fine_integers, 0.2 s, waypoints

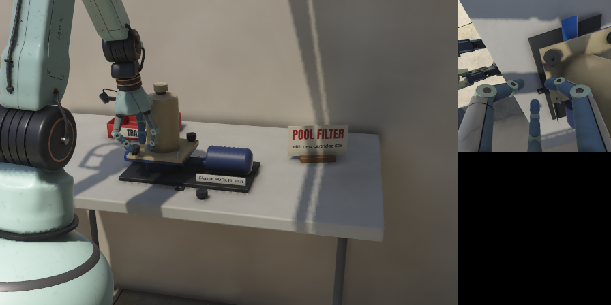R 344 40 879, 9 -6 -99, 83 -55 11, 40, tips 0 -28 146, 24 14 147, -24 14 147. Base. Camera -736 -735 1389, 83 41 -38, 44 -90 -1
34421,3993,87921,26808,14383,815,3962,0,-2794,14623,2406,1391,14657,-2373,1430,14655,0,0,0

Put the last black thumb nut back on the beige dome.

34053,806,86621,25632,16464,931,3942,0,-2724,14614,2464,1362,14669,-2388,1429,14650,-4,-3,-1
